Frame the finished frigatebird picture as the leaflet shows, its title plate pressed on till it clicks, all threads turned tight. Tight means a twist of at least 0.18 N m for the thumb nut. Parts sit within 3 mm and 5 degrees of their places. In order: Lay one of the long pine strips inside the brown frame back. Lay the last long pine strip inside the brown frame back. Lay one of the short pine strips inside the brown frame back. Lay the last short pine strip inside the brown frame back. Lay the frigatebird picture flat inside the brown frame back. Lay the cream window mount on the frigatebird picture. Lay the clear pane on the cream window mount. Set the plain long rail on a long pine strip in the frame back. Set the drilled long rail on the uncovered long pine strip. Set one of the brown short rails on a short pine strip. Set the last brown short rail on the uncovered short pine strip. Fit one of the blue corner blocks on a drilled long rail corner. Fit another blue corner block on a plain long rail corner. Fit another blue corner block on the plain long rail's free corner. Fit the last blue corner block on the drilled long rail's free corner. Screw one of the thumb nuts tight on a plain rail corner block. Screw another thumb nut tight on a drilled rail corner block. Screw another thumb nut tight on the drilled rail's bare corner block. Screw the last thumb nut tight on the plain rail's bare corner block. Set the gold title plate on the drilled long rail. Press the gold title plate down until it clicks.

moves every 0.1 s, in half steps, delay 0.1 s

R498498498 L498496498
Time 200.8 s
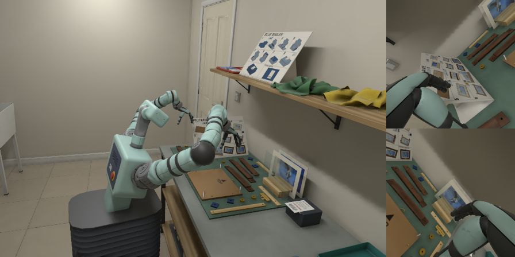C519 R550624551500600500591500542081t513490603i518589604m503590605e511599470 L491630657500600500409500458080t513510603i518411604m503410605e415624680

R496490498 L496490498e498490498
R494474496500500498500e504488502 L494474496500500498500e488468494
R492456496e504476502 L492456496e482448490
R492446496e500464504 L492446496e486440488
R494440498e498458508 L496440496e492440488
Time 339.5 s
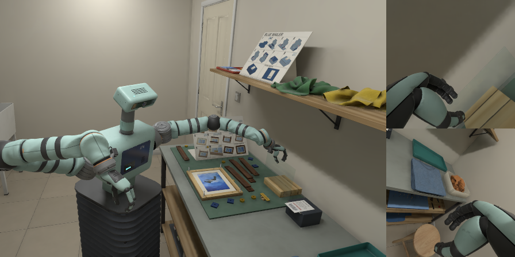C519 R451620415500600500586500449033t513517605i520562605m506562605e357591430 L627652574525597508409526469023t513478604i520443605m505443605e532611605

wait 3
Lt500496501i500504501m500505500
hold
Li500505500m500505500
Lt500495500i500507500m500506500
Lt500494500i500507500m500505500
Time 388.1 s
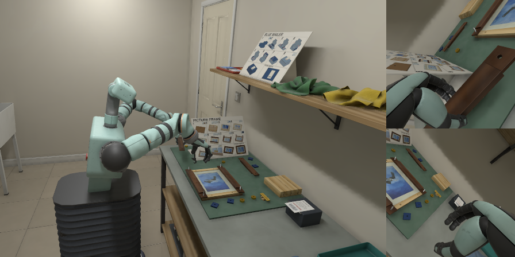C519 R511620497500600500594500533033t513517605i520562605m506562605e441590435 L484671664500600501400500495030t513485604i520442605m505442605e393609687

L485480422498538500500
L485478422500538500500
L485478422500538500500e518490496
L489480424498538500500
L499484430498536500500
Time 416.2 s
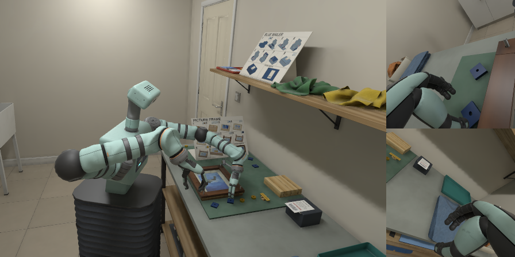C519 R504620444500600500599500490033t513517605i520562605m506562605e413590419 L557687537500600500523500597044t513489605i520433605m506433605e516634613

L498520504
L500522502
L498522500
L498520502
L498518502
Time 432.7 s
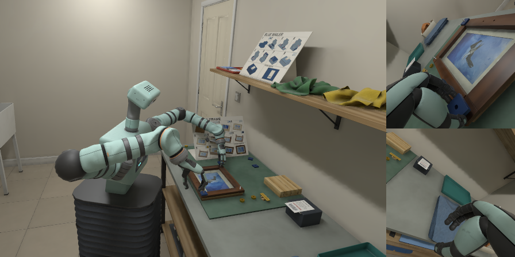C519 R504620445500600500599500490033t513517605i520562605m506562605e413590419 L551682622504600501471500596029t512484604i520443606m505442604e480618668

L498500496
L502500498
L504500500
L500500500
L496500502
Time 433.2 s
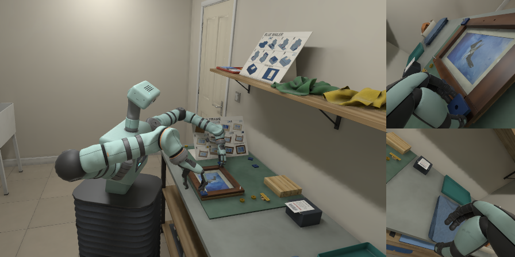C519 R504620445500600500599500490033t513517605i520562605m506562605e413590419 L552683622504600501471500596029t512485604i520443606m505443604e480619668

hold
hold
hold
hold
hold
L498502500498498504500
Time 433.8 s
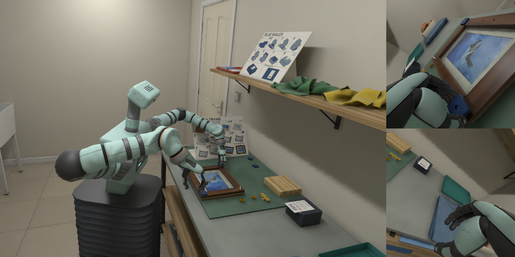C519 R504620444500600500599500490033t513517605i520562605m506562605e413590419 L552683622504600501471500596029t512484604i520443606m505442604e480619668

L498506500496494508500
L498512500
L498516500498498502500t501489499i499505499m501504499e510502494
L498510500t501496500i500502500m500502500e506500496
Lt500501500i500499500m500499500
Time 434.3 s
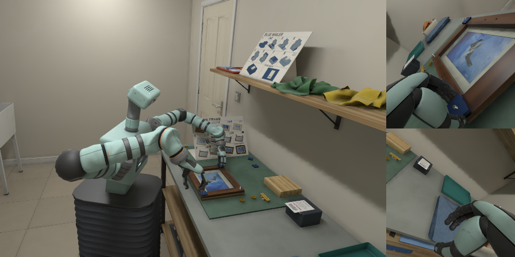C519 R504620445500600500599500490033t513517605i520562605m506562605e413590419 L552687622500600498468502595029t512485605i520443606m505442604e482619667

Lt500501500i500499500
Lt500502500i500498500m500498500
L498498500t500502500i500497500m500498500
Lt501505500i500493500m500494500
Lt501503499i500492499m500494500
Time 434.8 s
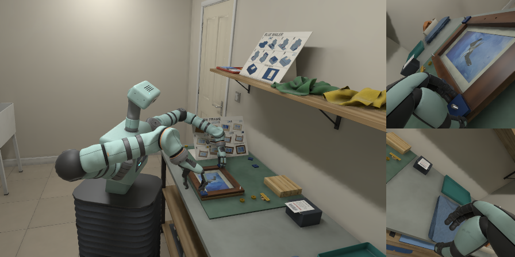C519 R504620445500600500599500490033t513517605i520562605m506562605e413590419 L552687622500600498468502595035t512487605i521440606m505440605e482620667

Lt501500500i500494500
hold
Li499500500
hold
Lm500499501
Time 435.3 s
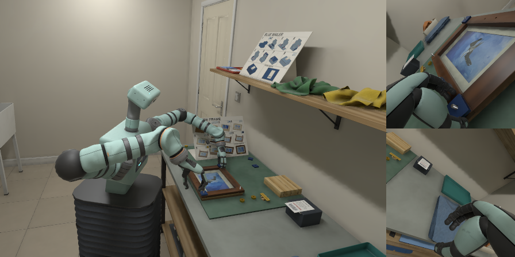C519 R504620445500600500599500490033t513517605i520562605m506562605e413590419 L552687622500600498468502595042t512488605i520433606m505434605e482620667

hold
hold
L498472500
L498448500
L498442500
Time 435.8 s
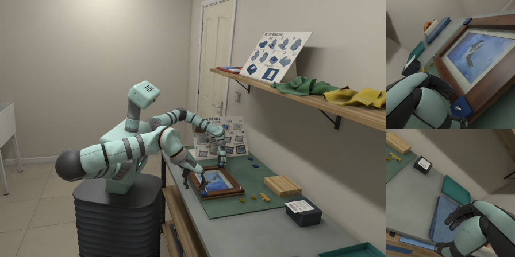C519 R504620445500600500599500490033t513517605i520562605m506562605e413590419 L552682622500600498468502595042t513488605i520434605m505433606e481617668

L498450500
L498468500
hold
hold
hold
B499500495
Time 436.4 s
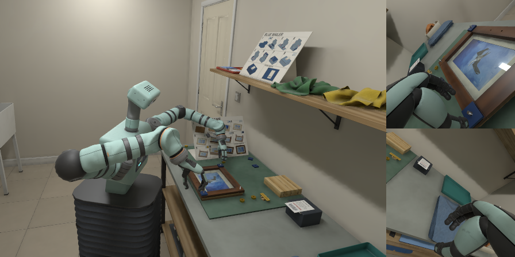C519 R504620445500600500599500490033t513517605i520562605m506562605e413590419 L552675622500600498468501595042t513488605i520434605m505433606e480615668

B497498481
B494496464
B492496451
B490495445
B491495449
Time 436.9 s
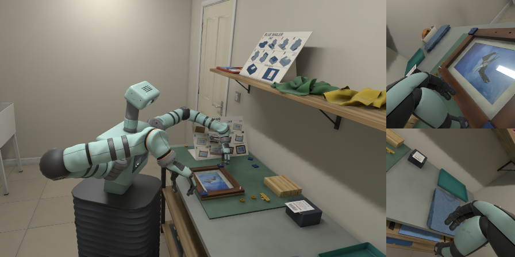C519 R488620434500600500598500478033t513517605i520562605m506562605e391590419 L557675604500600498479502598042t513488605i520434605m505433606e492615657

B493496460
B496498478
B499500488
B501501480
B502502462
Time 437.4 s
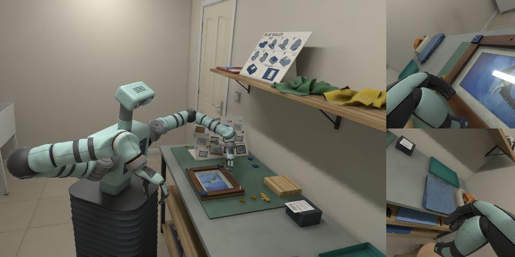C519 R472620425500600500594500467033t513517605i520562605m506562605e377591421 L559675587500600499491501600042t513488605i520434605m505433606e501615647

B502502449
B502502445
B502502450
B501501463
B500500482
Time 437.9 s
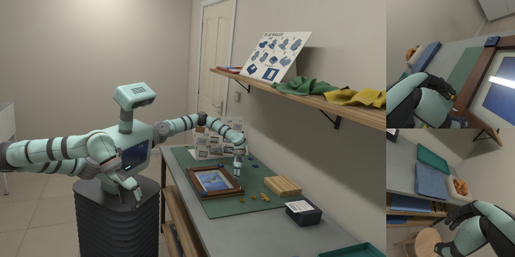C519 R451620416500600500587500450033t513517605i520562605m506562605e356590430 L566675559499600499509501600042t513488605i520434605m505433606e519615630

hold
hold
hold
hold
hold
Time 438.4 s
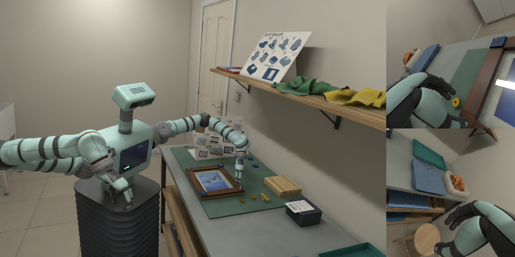C519 R449620416500600500586500449033t513517605i520562605m506562605e355590430 L566675557499600499511502599042t513488605i520434605m505433606e520615629

L506498516500490500500t500501500i500499500m500499500
L516498532500478500500
L521500546500470500500
L525500554500464500500
L529500556500462500500
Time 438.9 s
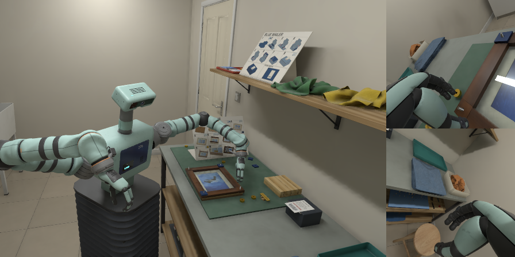C519 R449620416500600500586500449033t513517605i520562605m506562605e355590430 L570676565499600498493502600043t513489605i520433605m505432606e516613633

L529500556500462498500
L529500556500462498500
L529500554500462500500
L527500556502462500500
L527500556502460500500
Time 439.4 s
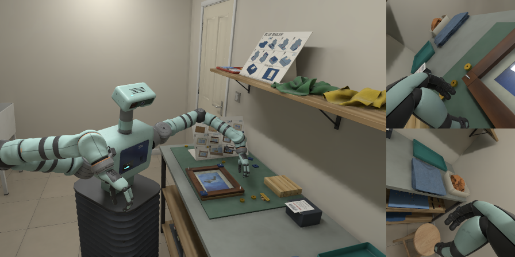C519 R449620416500600500586500449033t513517605i520562605m506562605e355590430 L579677580499600498458502591044t513489605i520433605m505432606e511609638

L527500556500460500500
L529500556500462500500
L529500556502462498500
L527500554502462498500
L527500554500462500500
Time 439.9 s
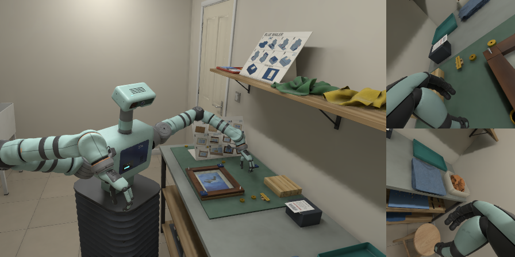C519 R449620416500600500586500449033t513517605i520562605m506562605e356590430 L587678595500600499428501569044t513489605i520433605m505432606e509608640

L527500556500462500500
L527500556502462500500
L529500556502462500500
L529500554500462498500
L527500554500462498500
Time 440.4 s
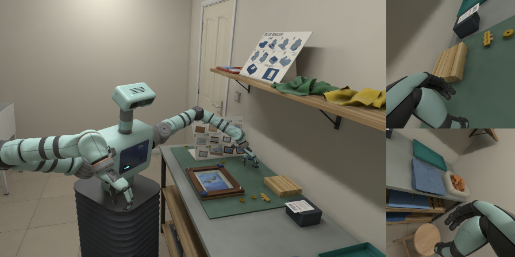C519 R449620416500600500586500449033t513517605i520562605m506562605e356590430 L596678611500600499408500539044t513489605i520433605m505432606e509609640

L527500556502462500500
L529500556502462500500
L529500554502462500500e514506484
L529500554500462500500
L529500554500462498500
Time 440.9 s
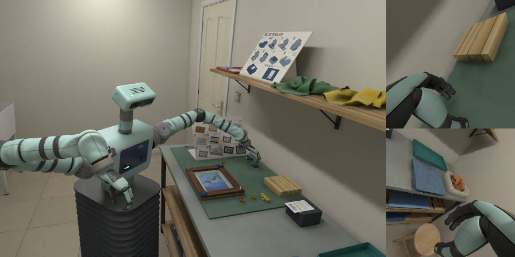C519 R449620416500600500586500449033t513517605i520562605m506562605e356591430 L604679626500600499400500503044t513489605i520433605m505432606e513611637

L527500556502462500500
L527500556502462500500
L527500552502462500500
L521500542502468500500
L516498530502478500500
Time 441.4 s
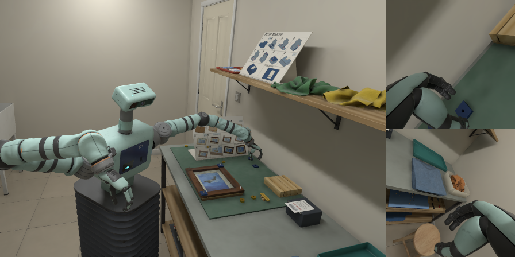C519 R449620416500600500586500449033t513517605i520562605m506562605e356591430 L612680641500600499405499468044t513489605i520433605m505432606e519617631

L508498516502488498500
hold
hold
L496494500500500500500
hold
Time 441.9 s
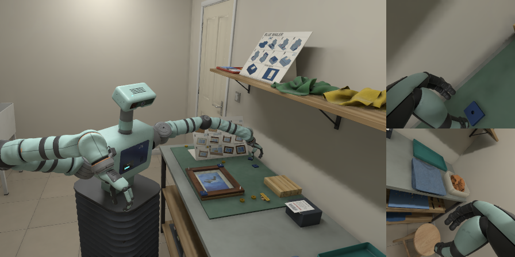C519 R449620416500600500586500449033t513517605i520562605m506562605e355591430 L614681644500600500408500461044t513489605i520433605m505432606e520619629

L498496500
hold
L498500500
L500520500
L500540500
L500548500
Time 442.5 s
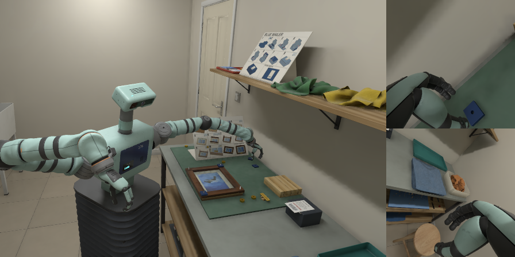C519 R449620416500600500586500449033t513517605i520562605m506562605e356591430 L614684644500600499408500461044t513489605i520433605m505432606e521622628

L500546500
L500540500502502500500
L498532500
L496516500500500500500
L496502500
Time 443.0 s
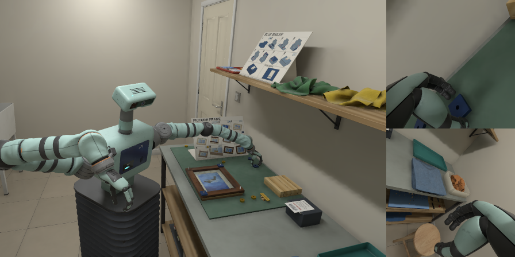C519 R449620416500600500586500449033t513517605i520562605m506562605e355591430 L615696644500600500408500461044t513489605i520433605m505432605e523629624

hold
L498500500
Lm500501500
hold
Lt500497500i500503500m500503500
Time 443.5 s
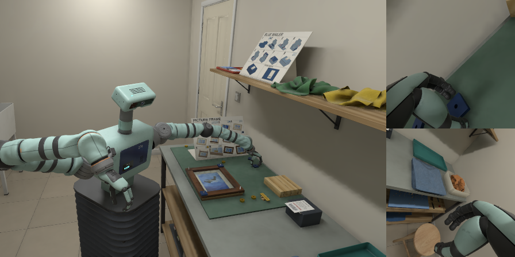C519 R449620416500600500586500449033t513517605i520562605m506562605e356591430 L614696644500600500408500461044t513489605i520433605m505432605e523630624

Lt500495500i500505500m500505500
hold
Lt500495500i500505500m500505500
Lt500495500i500505500m500505500
Li500505500m500505500
Lt500495500i500506500m500505500
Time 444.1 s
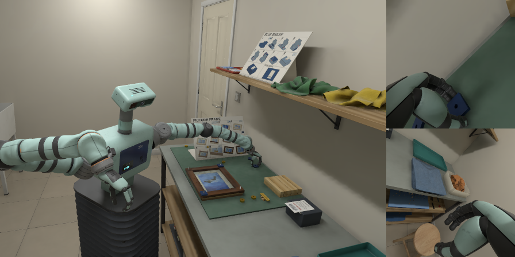C519 R449620416500600500586500449033t513517605i520562605m506562605e356591430 L614696644500600500408500461033t512486605i520440606m505440605e523630624

Lt500494500i500506500m500505500
Lt500498500i500506500m500501500
Lt500495499i500503499m500502499
Lt501489498i500504498m500504498
Lt501484497i499506498m500506498
Lt501485497
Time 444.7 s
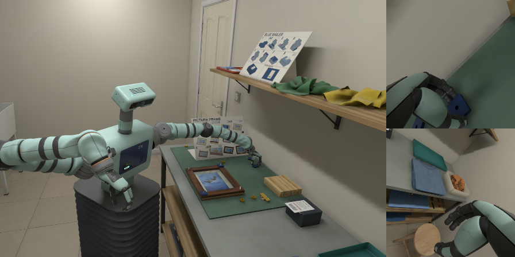C519 R449620416500600500586500449033t513517605i520562605m506562605e356591430 L614696644500600500408500461030t512485605i520442605m505442605e523630624

Lt501485497i499507499m500506498
hold
hold
L498472500
L498440500
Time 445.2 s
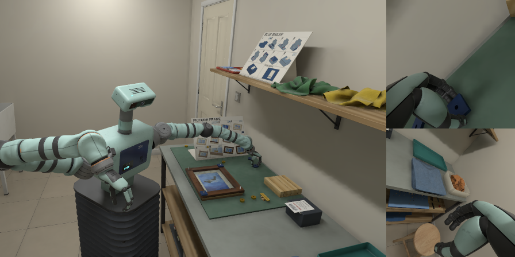C519 R449620416500600500586500449033t513517605i520562605m506562605e356591430 L614695644500600500408500461029t512484605i520443606m506442605e523628625

L498412500
L494402494
L476426468
L461462439500502500500
L453484419500504500500e470452526
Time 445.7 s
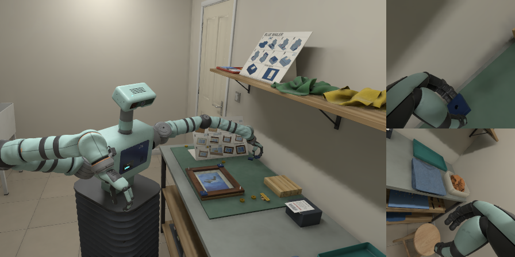C519 R449620416500600500586500449033t513517605i520562605m506562605e356591430 L612676639500600500408500461029t512484605i520443606m506442605e517613633

L451496407
L451500403498502502500
L453498401498504502500
L451498401
L451500403500504500500
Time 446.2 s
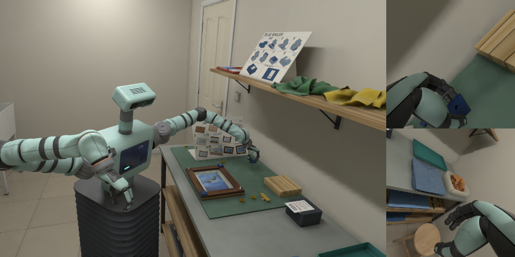C519 R449620416500600500586500449033t513517605i520562605m506562605e356591430 L599675614500600500407500464029t512484605i520443606m506442605e513607636

L453500403t502486497i499507498
L453500401498504502500
L453498403
L453498403
L451500403500504500500e529502464
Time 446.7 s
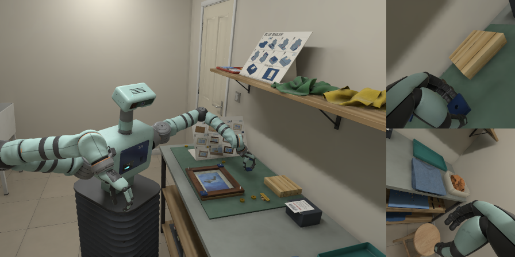C519 R449620416500600500586500449033t513517605i520562605m506562605e356591430 L587675588500600500406500467029t513484605i520442606m506442605e517608631

L453498405
L453498405500504502500
L455500409
L463498425500502500500
L473498446498502500500
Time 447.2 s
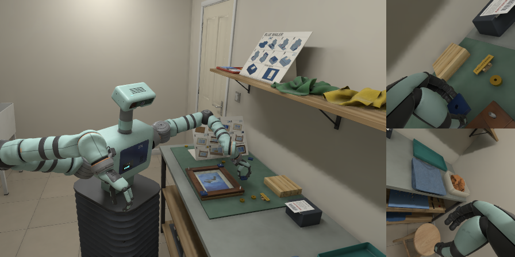C519 R449620416500600500586500449033t513517605i520562605m506562605e355590430 L575676562500600501405500469029t513484605i520442606m506442605e525609620

L484496472
hold
L498498502
hold
hold
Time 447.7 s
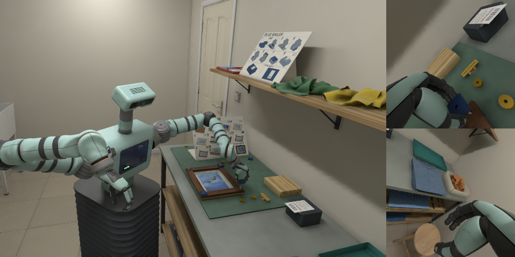C519 R449620416500600500586500449033t513517605i520562605m506562605e355590430 L572676557500600500405500470029t513484605i520442606m506442605e526610618

hold
L500512504500502500500
L500526508498502500500
L498522506
L498514504
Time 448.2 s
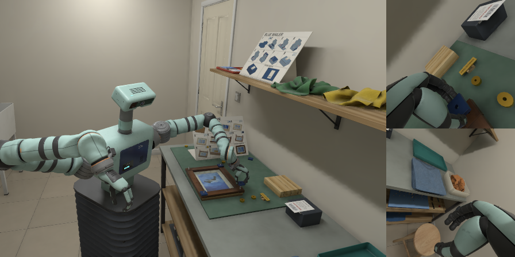C519 R449620416500600500586500449033t513517605i520562605m506562605e355590430 L572680557500600499404499471029t513484605i520442606m506442605e526611618

L498508502
L498506500
L500502500
L502500500
L500498502
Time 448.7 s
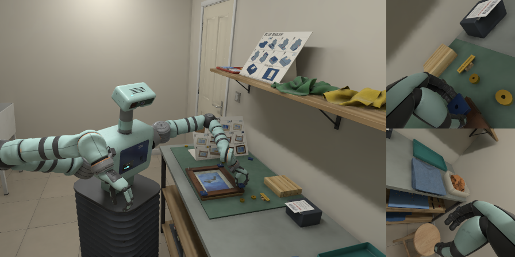C519 R449620416500600500586500449033t513517605i520562605m506562605e355590430 L573682557500600499404499471029t513484605i520442606m506442605e526612618

L498498506
L494498506
L492498502
L496498498
L498498494
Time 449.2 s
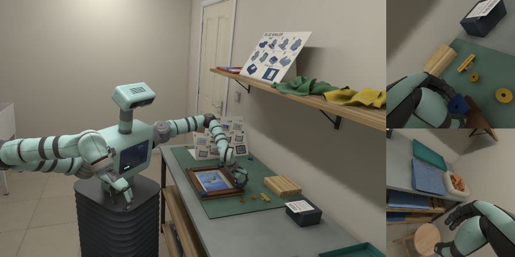C519 R449620416500600500586500449033t513517605i520562605m506562605e355590430 L572682558500600499404500471029t513484605i520442605m506442605e526612618

L500500498
L502502502
hold
hold
hold
L500492504
